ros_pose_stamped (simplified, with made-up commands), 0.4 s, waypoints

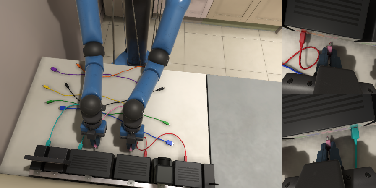R 724 -86 41, 44 1 -90, 1 -100 0, 10. L 721 70 40, 43 1 -90, 1 -100 0, 10. Base. Camera 849 99 888, -41 -1 -91, -11 99 3
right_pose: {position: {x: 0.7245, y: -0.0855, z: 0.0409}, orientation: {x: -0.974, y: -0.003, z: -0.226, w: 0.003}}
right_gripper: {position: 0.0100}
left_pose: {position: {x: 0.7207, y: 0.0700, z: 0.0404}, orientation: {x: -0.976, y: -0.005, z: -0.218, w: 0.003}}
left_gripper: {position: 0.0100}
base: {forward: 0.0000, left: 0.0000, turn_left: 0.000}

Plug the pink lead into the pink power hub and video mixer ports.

right_pose: {position: {x: 0.7283, y: -0.0868, z: 0.0402}, orientation: {x: -0.974, y: -0.003, z: -0.226, w: 0.002}}
right_gripper: {position: 0.0000}
left_pose: {position: {x: 0.7257, y: 0.0706, z: 0.0403}, orientation: {x: -0.976, y: -0.005, z: -0.218, w: 0.002}}
left_gripper: {position: 0.0000}
